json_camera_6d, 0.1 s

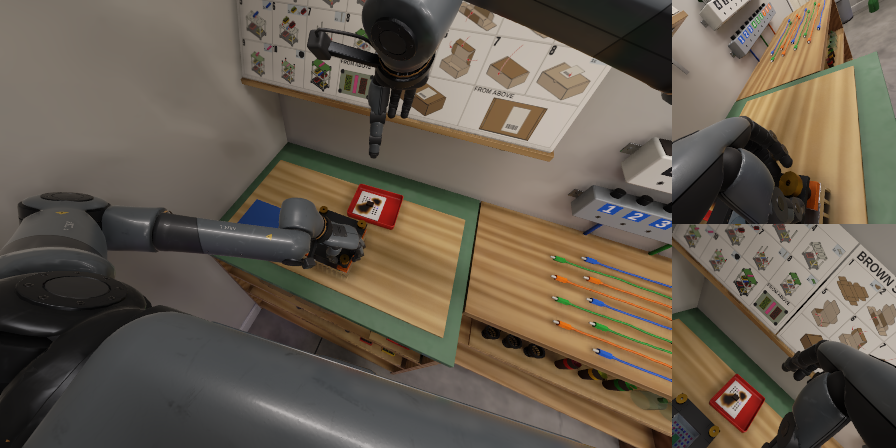R 79 -168 426, 0 56 83, 27 -80 54, 96, tips 17 -13 122, 29 106 123, 6 107 125, -18 107 121. L 24 92 671, -1 57 82, -97 18 -14, 36, tips 17 -21 124, 26 -73 125, 6 -73 125, -13 -40 67. Base. Head 16 56. Camera 713, 0 -56 -83
{"right": {"position": [0.079, -0.168, 0.426], "rotation": [-0.962, -0.228, 0.153, 0.275, -0.796, 0.539], "gripper": 0.096, "thumb": [0.017, -0.013, 0.122], "index": [0.029, 0.106, 0.123], "middle": [0.006, 0.107, 0.125], "ring": [-0.018, 0.107, 0.121]}, "left": {"position": [0.024, 0.092, 0.671], "rotation": [0.227, 0.802, -0.552, -0.974, 0.181, -0.137], "gripper": 0.036, "thumb": [0.017, -0.021, 0.124], "index": [0.026, -0.073, 0.125], "middle": [0.006, -0.073, 0.125], "ring": [-0.013, -0.040, 0.067]}, "base": [0.000, 0.000, 0.000], "head": [0.279, 0.977]}

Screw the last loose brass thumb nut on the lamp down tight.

{"right": {"position": [0.079, -0.167, 0.426], "rotation": [-0.962, -0.228, 0.154, 0.275, -0.797, 0.538], "gripper": 0.096, "thumb": [0.017, -0.013, 0.122], "index": [0.029, 0.106, 0.124], "middle": [0.006, 0.107, 0.125], "ring": [-0.018, 0.107, 0.121]}, "left": {"position": [0.024, 0.090, 0.671], "rotation": [0.624, 0.645, -0.441, -0.781, 0.517, -0.350], "gripper": 0.035, "thumb": [0.018, -0.021, 0.124], "index": [0.026, -0.073, 0.124], "middle": [0.006, -0.074, 0.125], "ring": [-0.013, -0.041, 0.066]}, "base": [0.000, 0.000, 0.000], "head": [0.280, 0.977]}
